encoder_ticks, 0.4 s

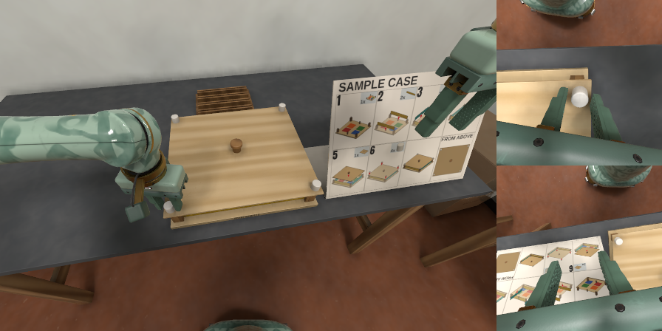R joints 148 60 -120 117 154 -113 75, 404 -291 306, -1 -1 -100, -24 97 0, 52. L joints 93 48 -97 127 111 -100 106, 386 177 90, 0 0 -100, 9 100 0, 32. Torso joints 288. Base. Head 0 52. Camera 162 0 516, 62 0 -79, 0 -100 0
3734,2730,685,3384,3797,758,2905,52,3109,2590,943,3491,3307,908,3249,32,288,0,0,2048,2047,2639

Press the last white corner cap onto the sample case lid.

3734,2730,685,3384,3797,758,2905,52,3104,2592,942,3490,3302,910,3242,24,288,0,0,2048,2047,2639
